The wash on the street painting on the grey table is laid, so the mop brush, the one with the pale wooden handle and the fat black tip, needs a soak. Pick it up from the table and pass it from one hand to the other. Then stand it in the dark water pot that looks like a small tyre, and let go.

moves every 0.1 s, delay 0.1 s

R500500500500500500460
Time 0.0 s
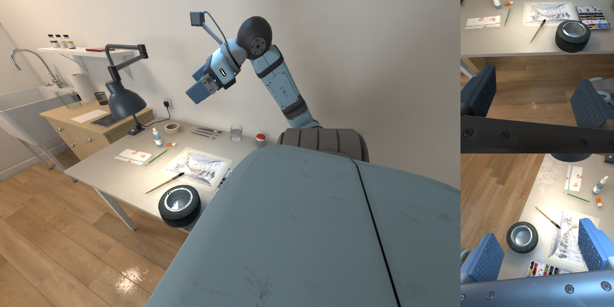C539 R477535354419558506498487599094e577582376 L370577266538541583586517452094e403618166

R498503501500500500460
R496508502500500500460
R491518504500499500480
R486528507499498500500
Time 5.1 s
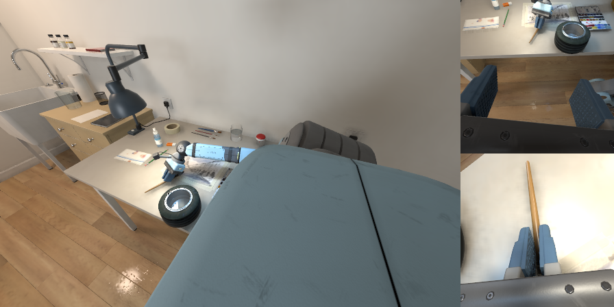C539 R422648373448573456436500577009e543612369 L373578270539541582585517451080e404619167

R502467494497500503500 L528513538498508504471
R503461490495500506500 L532515542498511506500
R506459484493501509500 L534517544498512507500
R508460479492501510500 L534517544498513507500
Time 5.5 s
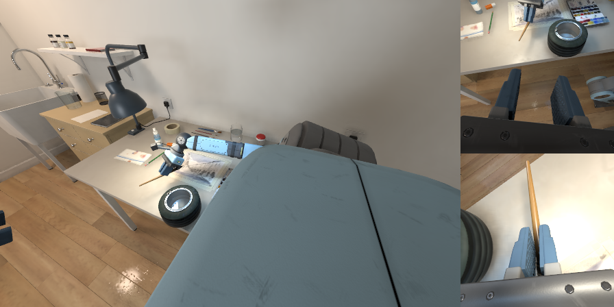C539 R423633369443567453436499577009e547609370 L386585287547546575576521439040e405619178

R510462474492500511500e519504493 L533518543498513507500
R511467470491500511500 L533519543498513507500
R512474466491501511500 L533518543498512507500
R514480465493501510500 L532518542498510506500
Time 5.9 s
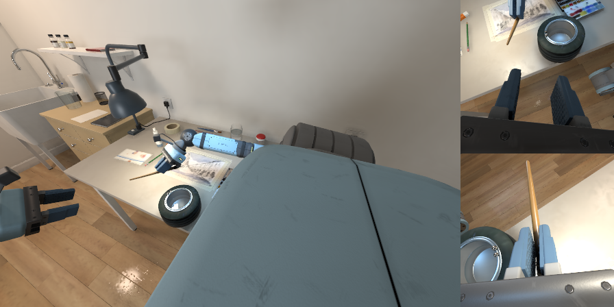C539 R428617357432551446437499578009e556610368 L401593307556554563560527424040e408615193

R513488469495500507500 L529517538499506504500
R510494475497499504500 L524515532500503502500
R507499483 L516510522500501501500
R504501489499500500500 L509505513
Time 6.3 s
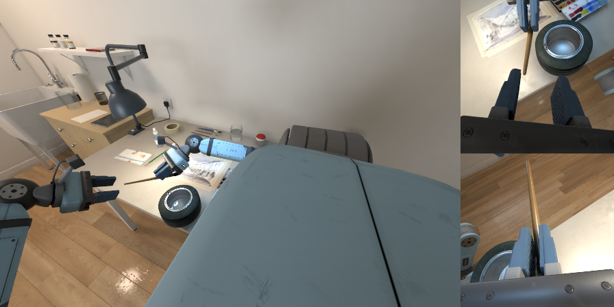C539 R433612344428540444437498578009e564613362 L413600323559558557551528419040e412611207

R502501494 L504502506
L501501502
hold
R500500501
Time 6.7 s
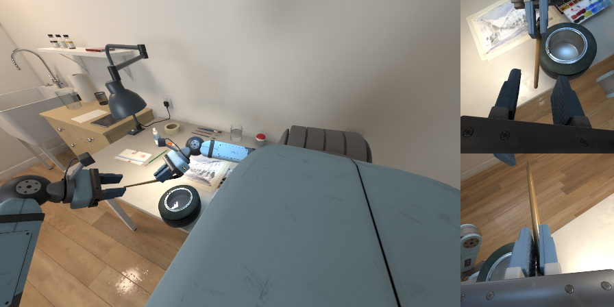C539 R434612342428540443438499578009e565613361 L415601325558558557551529419040e414611209

hold
hold
L503504503
L507508507
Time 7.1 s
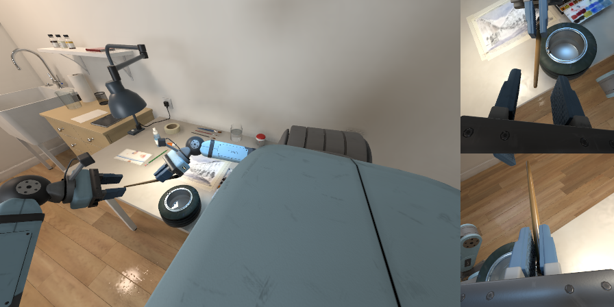C539 R434612342428540443438499578009e565613362 L415601326558558557551529419040e414611209

L512514512501500499500
L514518515
L512515513
L509508509
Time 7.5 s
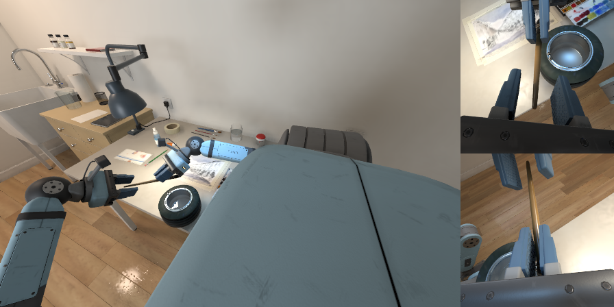C539 R434612342428540443438499578009e565613362 L420607331559557558552529419040e418612212

L504504504
hold
L500500500500500499500
hold
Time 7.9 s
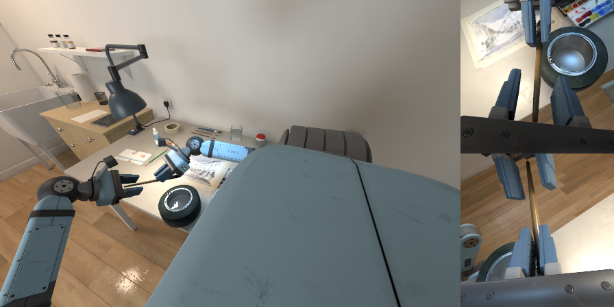C539 R434612342428540443438499578009e565613362 L422609333559556558552529419040e420612214

L500500500500500500460
hold
hold
hold
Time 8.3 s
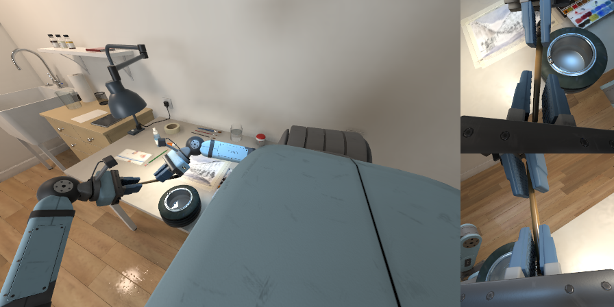C539 R434612342428540443438499578009e565613362 L422609333559556558552529419008e420612214

hold
hold
hold
hold
R500500500500500500536
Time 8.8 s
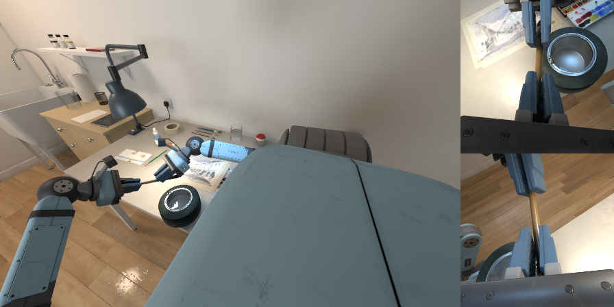C539 R434612342428540443437499578009e565613362 L422609333559556558552529419007e420612214

hold
hold
hold
hold
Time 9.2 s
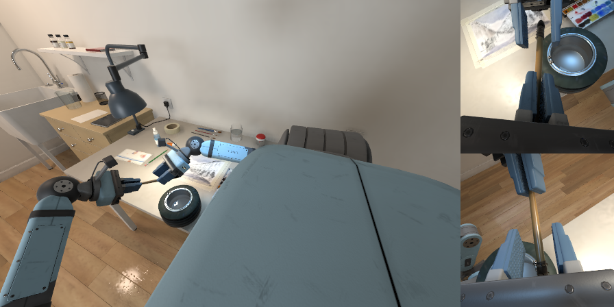C539 R434612342428540443437499578045e565613362 L422609333559556558552529419007e420612214

hold
R501497500
R502491502
R505481504
R509469506
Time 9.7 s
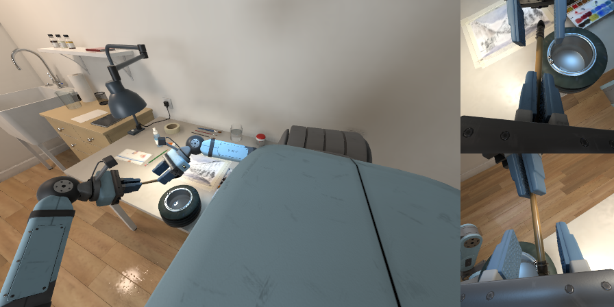C539 R434610342428540443437499578045e565612362 L422609333559556558552529419007e420612214

R511458508e506484511 L502498498
R513450510 L504495496501500502500
R513450509500500500500 L505492493502501507500
R511455508 L507488490504504514500
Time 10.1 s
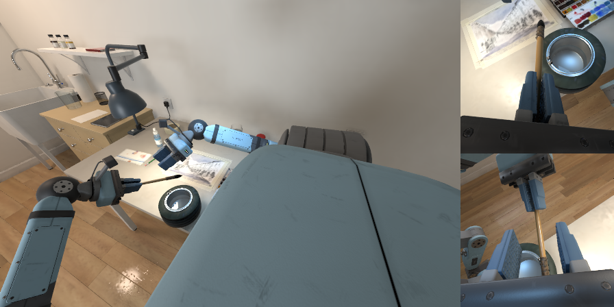C539 R439593346428540443438498578045e568605367 L423608332558557558551530420007e420613213

R508464506 L509486488506507522500
R505477504 L510485487507509529500
R503488502 L510486485506511532500
L511487484504512533500e476483491
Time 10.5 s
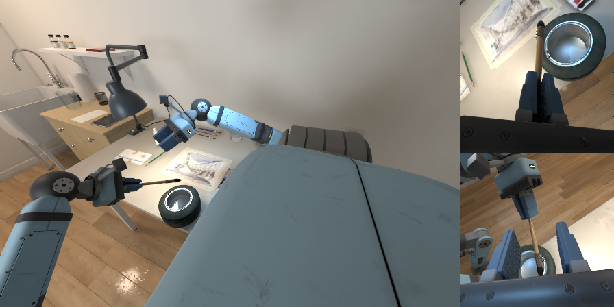C539 R443576349428541444438498578045e568597372 L427601326540570559525553419007e412610207

L512491484502512530500e477481493
L512496484500511525500
L511501486500508517500
R500500500 L508505491500504508500
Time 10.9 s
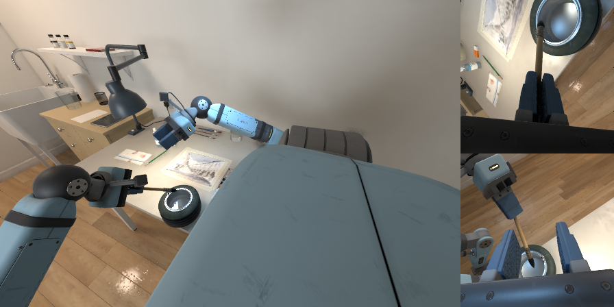C539 R443576349428540443438498578045e568597372 L432598320519580556490559420007e405604205

L504505496499501503500
hold
hold
L500500499
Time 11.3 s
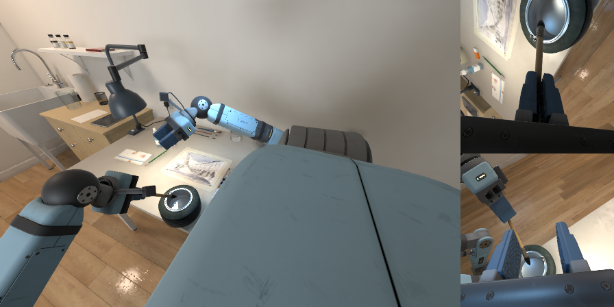C539 R443576349428540443438498578045e568597372 L434600317514582555482557420007e404604204

hold
L501503501
L501508502501500499500
L502517503502501498500
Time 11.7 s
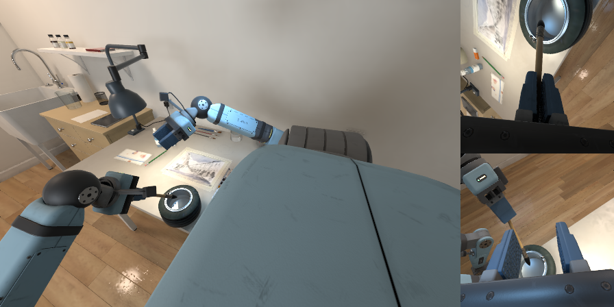C539 R443576349428540443438498578045e568597372 L434601317514582555482557420007e404604204

L504526504504501496500
L505532505505500495500
L505535506506500494500
L505532506506501495500
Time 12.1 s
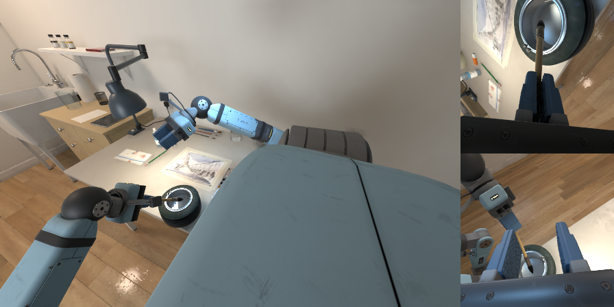C539 R443576349428540443438498578045e568597372 L436613319519577560486563424007e408611200

L504526504505501496500e509514491
L503519503
L502514502501500499500
L501508502
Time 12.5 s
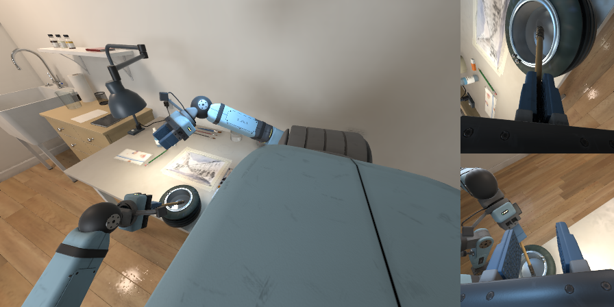C539 R443576349428540443438498578045e568597372 L437624321524573564488568428007e413618196

hold
hold
hold
L500500500500500500538
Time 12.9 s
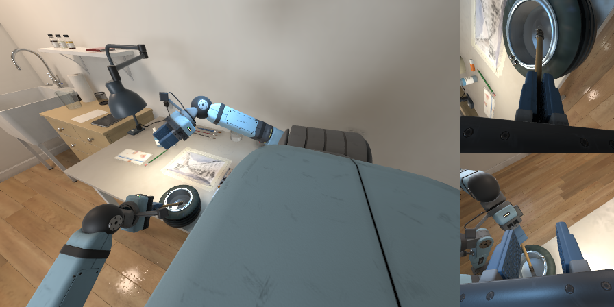C539 R443576349428540443438498578045e568597372 L438625321524573564489568428007e414619196

hold
hold
hold
hold
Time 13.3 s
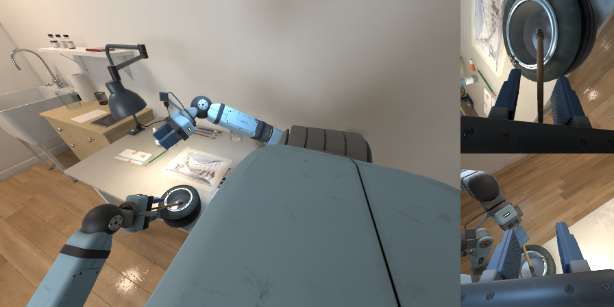C539 R443576349428540443438498578045e568597372 L438625321524573564489568428045e414619196

hold
L502498497
L505494493
L511486487
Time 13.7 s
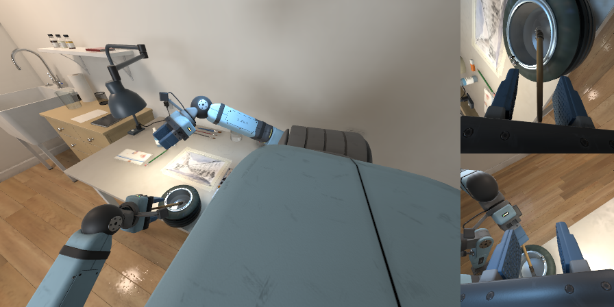C539 R443576349428540443438498578045e568597372 L438624320524573565489568428045e414619196

L519476479
L523471476
L525469476
L522473480e497497498
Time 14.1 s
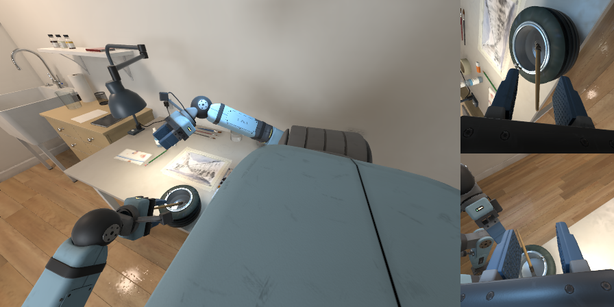C539 R443575349428540443438498578045e568597372 L447614311524572565489568428045e413620193

L515482487e497497500
L508490494e498498501
hold
L501499500
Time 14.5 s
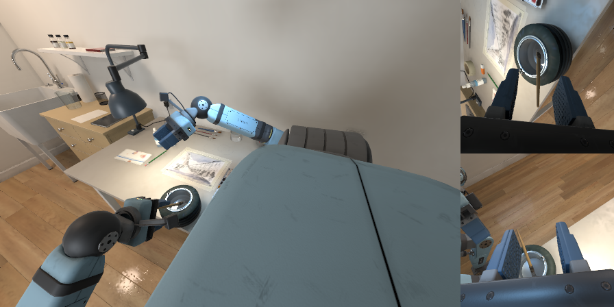C539 R443576349428540443438498578045e568597372 L452607306524572565489568428045e412619192

hold
hold
hold
hold
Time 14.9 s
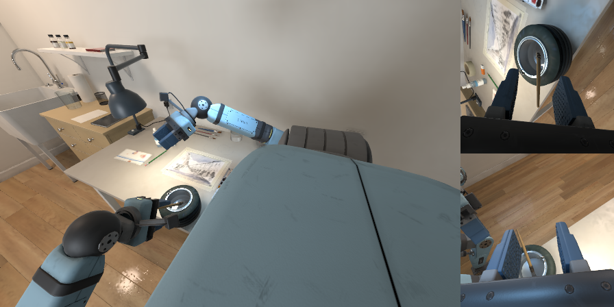C539 R443576349428540443438498578045e568597372 L453607306524573564489568428045e412619192

hold
hold
hold
hold
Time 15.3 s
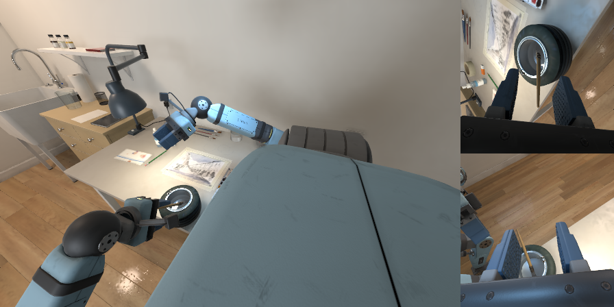C539 R443576349428540443438498578045e568597372 L453607306524573564489568428045e412619192

done
